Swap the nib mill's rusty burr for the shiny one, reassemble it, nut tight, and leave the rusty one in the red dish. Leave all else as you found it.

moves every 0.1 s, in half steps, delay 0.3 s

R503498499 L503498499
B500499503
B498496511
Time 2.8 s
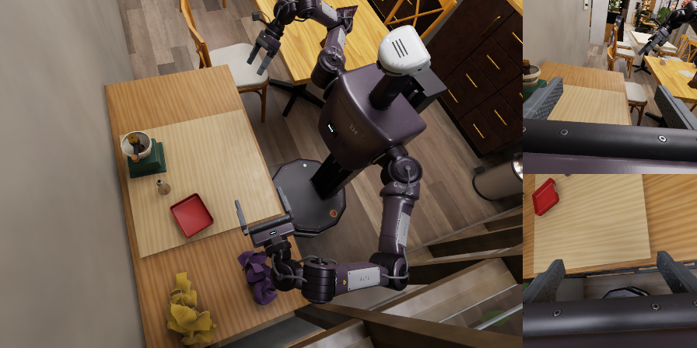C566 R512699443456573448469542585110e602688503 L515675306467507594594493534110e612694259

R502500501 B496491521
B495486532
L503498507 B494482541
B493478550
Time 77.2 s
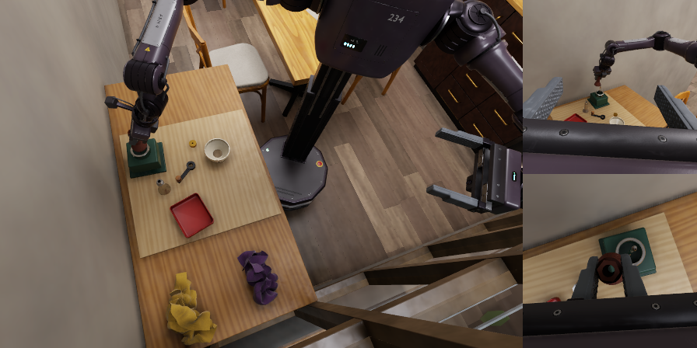C566 R417700355450586494487499599025e459615430 L588603301407507535535493594110e688621346

R571524425500464500500
R565548431500464500500
R558568440498464499500
R554574443498462499500
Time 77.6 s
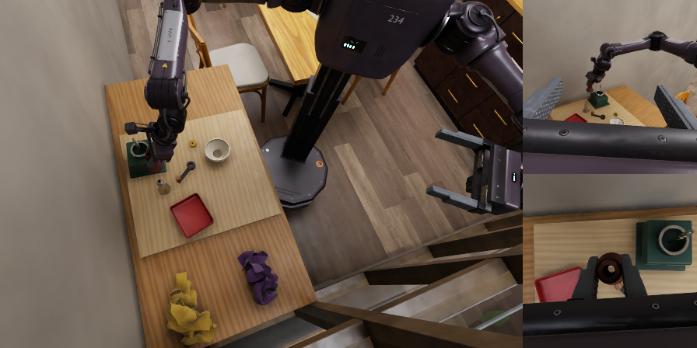C566 R433701336453586480460499592025e460616422 L588603301407507535535493594110e688622345

R552576446499462502500
R554578447499464502500e523530443
R554576447498464499500
R551572448498466499500
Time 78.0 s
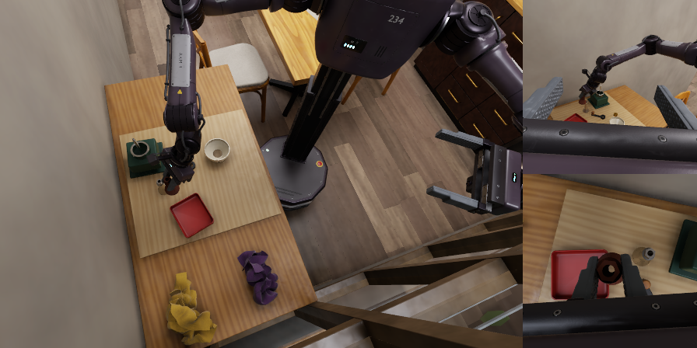C566 R445716322461586468436500577025e462621413 L588603301407507535535493594110e688622346

R543562459500472500500
R533546469500478500500
R517522485500488500500
hold
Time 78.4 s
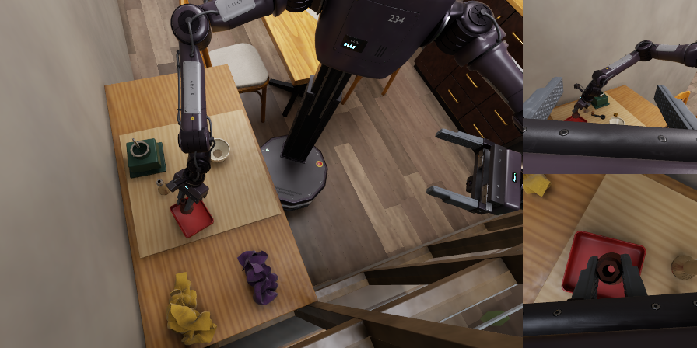C566 R457734310471586459418500558025e467628402 L589603301407507535535493594110e688621346

hold
hold
hold
hold
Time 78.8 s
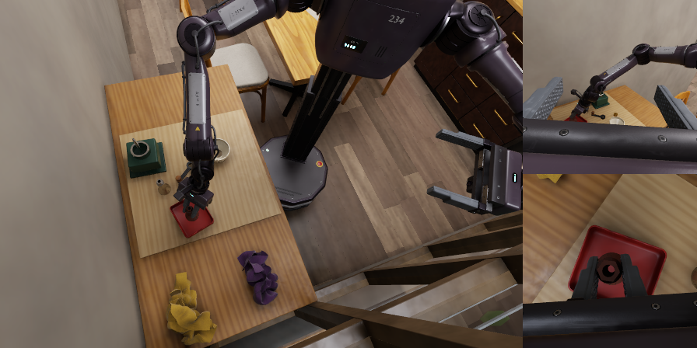C566 R460738307474587457414500551025e471632398 L589603301407507535535493594110e688622346

R500498500
R499498502
hold
hold
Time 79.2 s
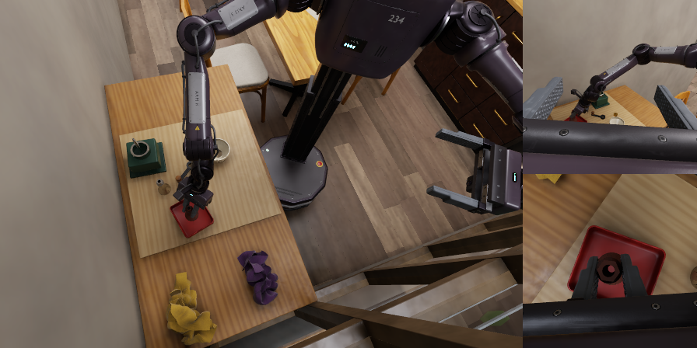C566 R460738307474587457414500552025e471632398 L589603301407507535535493594110e688621346

R499518504
R498538503
R502542501
R502534501
R502520504
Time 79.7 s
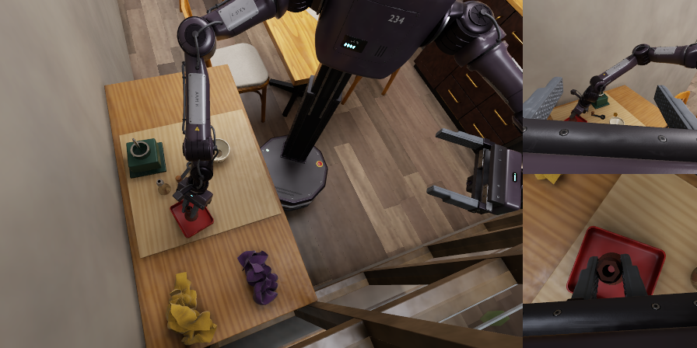C566 R459740307474587457414500552025e471633397 L589603301407507535535493594110e688621346

R502506504499500502527
hold
hold
hold
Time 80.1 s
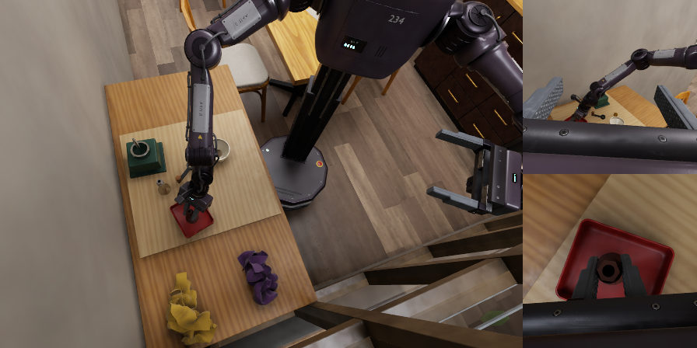C566 R459748307474587457414500552025e475637395 L589603301407507535535493594110e688621346

hold
hold
hold
hold
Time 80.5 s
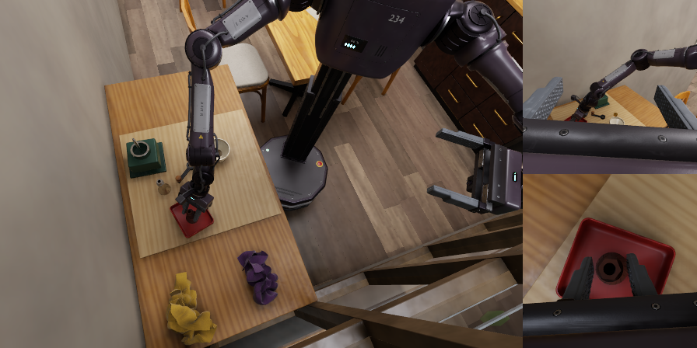C566 R459748307473586457414499552046e475638394 L589603301407507535535493594110e688621346

hold
R507474515
R513452526
R515438535498504499500
R508440542498510499500
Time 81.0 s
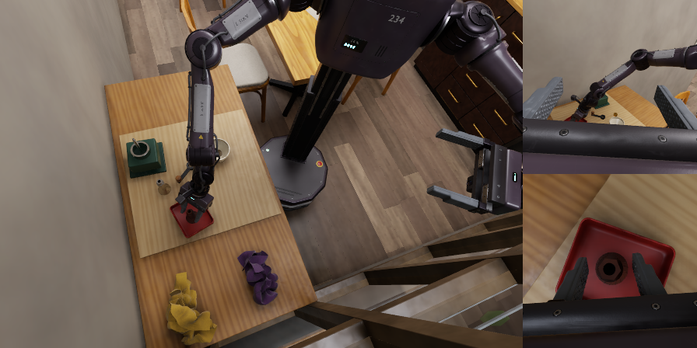C566 R459748307473586457414499552052e475638395 L589603301407507535535493594110e688621346

R478458553500514500500
R450480565501516498500
R433492568501518498500
R429496568500518500500
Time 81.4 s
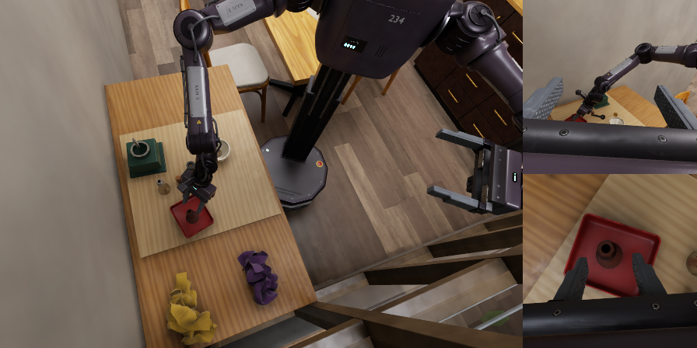C566 R462737314472586457416500555052e467630404 L589603301407507535535493594110e688621346

R429498568500518500500e489486534
R433498565500518500500e491486530
R445498555500514500500e495492525
R460498540500510500500e497496515
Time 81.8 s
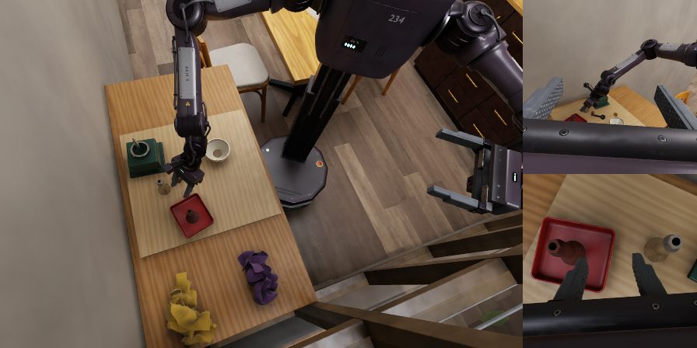C566 R448734328467586462424500565052e463627415 L589603301407507535535493594110e688621346

R480498522
R495498507
hold
hold
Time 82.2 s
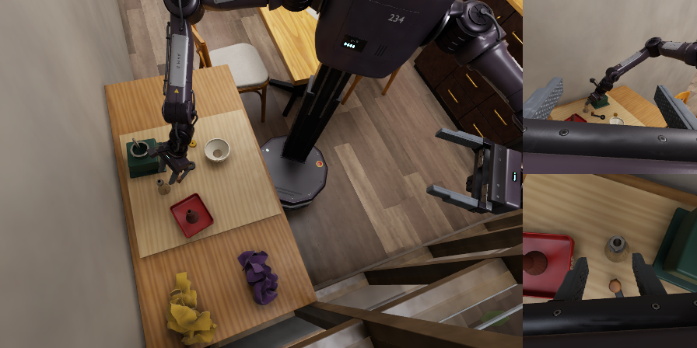C566 R435734339463586466432500573052e461624422 L588603301407507535535493594110e688621346

hold
hold
hold
R503498502
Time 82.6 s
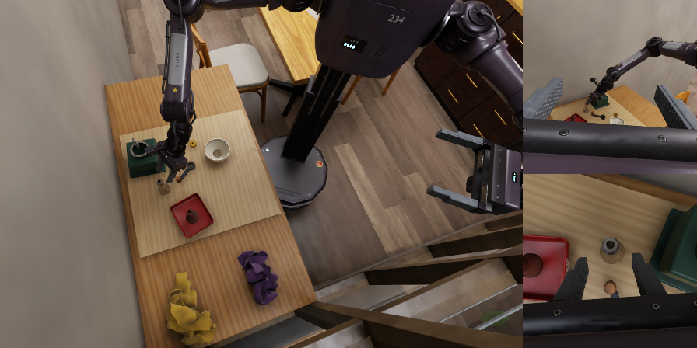C566 R434734340463586466432500573052e461624422 L588603301407507535535493594110e688621345

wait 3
R492522494500502500500
R479548488
R478556482
R480548484
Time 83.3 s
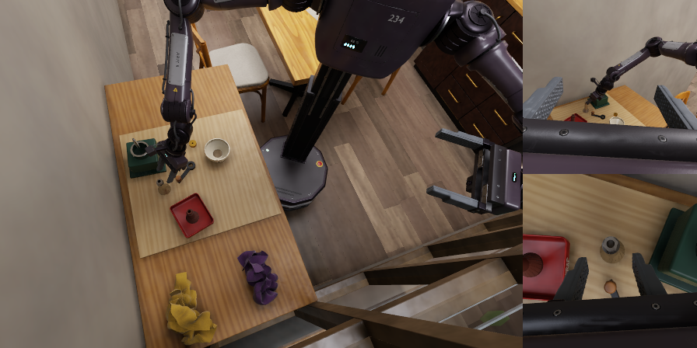C566 R434735340463586466432500574052e461624422 L589603301407507535535493594110e688621346

R485536487
R491522492499500502500
R497510498
hold
